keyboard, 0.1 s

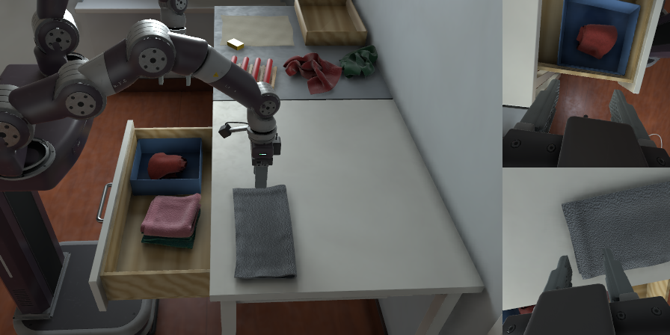R 40 810 852, 0 100 -6, 5 -6 -100, 43. L -210 743 1191, -3 96 -28, -100 -4 -3, 69. Base. Camera 1015, 1 67 74, 100 -2 0

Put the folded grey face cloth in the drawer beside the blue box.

-
